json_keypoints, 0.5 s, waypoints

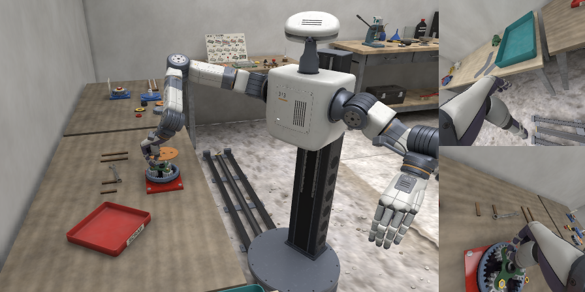R 533 -351 85, 0 0 -100, 31 -95 0, 0, tips 15 40 123, 17 51 124, 6 45 63, -10 43 56, -22 42 51. L 408 473 187, 0 0 -100, -100 0 0, 96, tips 15 12 123, 21 -106 124, 4 -106 125, -13 -107 122, -28 -104 102. Base. Camera 1121 652 705, -62 -65 -44, -72 69 -1
{"right": {"points": [533.2, -351.0, 205.0, 530.0, -341.6, 85.0, 536.2, -360.6, 85.0], "thumb": [15.3, 39.6, 122.6], "index": [17.0, 51.3, 123.8], "middle": [6.2, 44.7, 63.1], "ring": [-10.1, 43.1, 56.2], "little": [-21.9, 41.5, 51.1]}, "left": {"points": [407.5, 473.2, 307.5, 349.7, 473.1, 187.4, 465.7, 473.0, 187.6], "thumb": [15.0, 12.0, 123.1], "index": [21.1, -105.6, 124.2], "middle": [4.0, -106.2, 125.3], "ring": [-12.6, -106.9, 121.5], "little": [-28.1, -104.4, 102.2]}, "base": [0.0, 0.0, 0.000]}

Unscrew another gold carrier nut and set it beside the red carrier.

{"right": {"points": [535.3, -349.6, 200.8, 524.2, -348.4, 80.9, 544.3, -351.2, 80.7], "thumb": [16.1, 43.6, 121.6], "index": [18.0, 45.2, 121.9], "middle": [6.2, 44.6, 63.4], "ring": [-10.2, 42.5, 56.3]}, "left": {"points": [408.7, 472.6, 307.8, 350.7, 472.7, 187.8, 466.7, 472.5, 187.8]}, "base": [0.1, 0.1, 0.000]}
